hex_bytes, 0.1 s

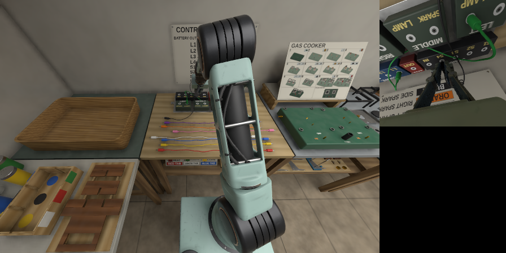R 58 492 733, 0 81 59, -100 -1 0, 12. Base. Camera 564, 0 76 65, 100 0 0

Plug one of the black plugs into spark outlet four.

82D7FF82D7FF82D800FFF800800800
